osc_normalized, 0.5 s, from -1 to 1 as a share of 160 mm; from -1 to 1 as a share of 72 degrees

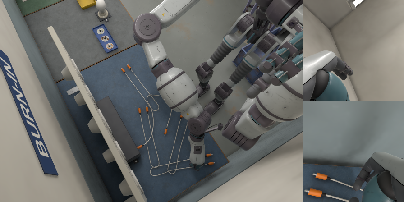R 635 311 837, -1 0 -100, 68 73 0, 7, tips 24 39 133, 26 78 135, 9 54 93. L 640 270 1645, 96 -6 -27, -27 2 -96, 119, tips 21 14 152, 30 -130 154, 6 -130 154. Base. Camera 912 284 2021, -23 -27 -94, -79 62 2

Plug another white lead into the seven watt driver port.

[-0.040, 0.023, -0.223, 0.000, 0.001, -0.007, 0.88, 0.000, 0.000, 0.000, 0.000, 0.000, 0.000, 0.000, 0.000, 0.000, 0.000, 0.000, 0.000, 0.000, 0.000, 0.000, -1.00, 0.000, 0.000, 0.000, 0.000, 0.000, 0.000, 0.000, 0.000, 0.000, 0.000, 0.000, 0.000]
